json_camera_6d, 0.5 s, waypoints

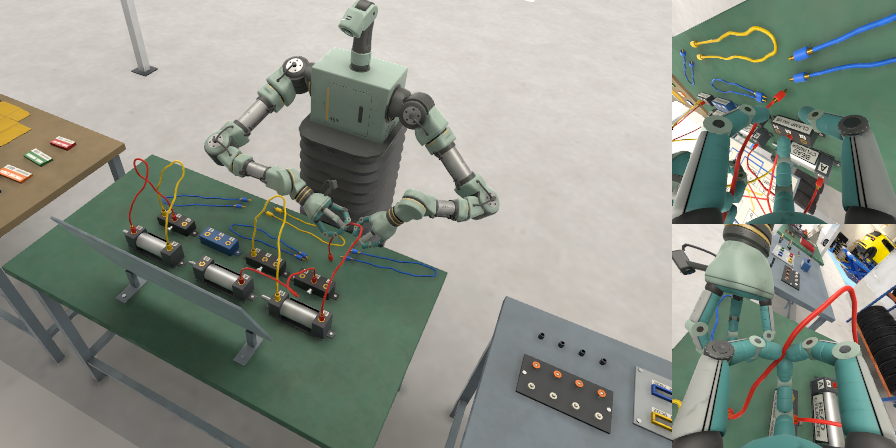R 31 18 1428, 78 63 -6, -53 59 -62, 6, tips 0 -11 132, 8 6 132, -9 6 131. L 76 56 1518, -66 48 58, 75 53 41, 40, tips 0 28 147, 24 -14 146, -24 -14 147. Base. Camera 1234, 6 -70 -71
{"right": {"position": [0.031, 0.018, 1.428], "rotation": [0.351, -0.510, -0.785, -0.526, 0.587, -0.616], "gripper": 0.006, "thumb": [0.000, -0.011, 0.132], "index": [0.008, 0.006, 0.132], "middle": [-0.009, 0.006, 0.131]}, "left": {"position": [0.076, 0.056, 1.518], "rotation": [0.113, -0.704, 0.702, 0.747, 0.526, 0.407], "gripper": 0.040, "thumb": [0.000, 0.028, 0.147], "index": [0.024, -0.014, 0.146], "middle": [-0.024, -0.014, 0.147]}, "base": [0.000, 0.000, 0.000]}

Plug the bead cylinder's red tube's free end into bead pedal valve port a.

{"right": {"position": [0.030, 0.017, 1.428], "rotation": [0.351, -0.511, -0.785, -0.525, 0.587, -0.616], "gripper": 0.000, "thumb": [0.000, -0.008, 0.130], "index": [0.005, 0.003, 0.129], "middle": [-0.005, 0.004, 0.128]}, "left": {"position": [0.075, 0.056, 1.518], "rotation": [0.113, -0.703, 0.702, 0.748, 0.526, 0.406], "gripper": 0.039, "thumb": [0.000, 0.028, 0.147], "index": [0.024, -0.014, 0.147], "middle": [-0.025, -0.014, 0.146]}, "base": [0.000, 0.000, 0.000]}
